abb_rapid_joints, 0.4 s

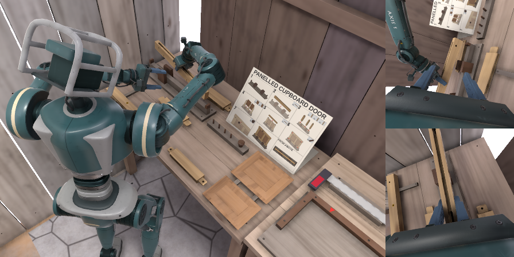R joints 104 32 -125 66 -49 41 -28, 658 -187 166, 37 40 -84, 70 -71 -3, 24. L joints 76 20 -84 113 -150 45 -30, 454 -142 249, 50 -77 -40, -32 27 -91, 67. Torso joints 402. Base. Camera -602 -457 1170, 65 10 -75, 16 -99 1
T_ROB_R: MoveAbsJ [104.0,32.0,-125.1,65.8,-49.1,41.1,-28.3], vmax, fine, tool0;
T_ROB_R: g_MoveTo 23.9;
T_ROB_L: MoveAbsJ [75.8,20.1,-84.4,113.1,-149.8,44.8,-29.7], vmax, fine, tool0;
T_ROB_L: g_MoveTo 66.9;
Set_torso [402.5];
Set_base [0.0,0.0,0.0];

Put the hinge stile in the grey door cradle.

T_ROB_R: MoveAbsJ [103.0,29.0,-126.7,67.9,-52.1,40.2,-28.4], vmax, fine, tool0;
T_ROB_R: g_MoveTo 13.0;
Set_base [-0.1,0.1,0.0];
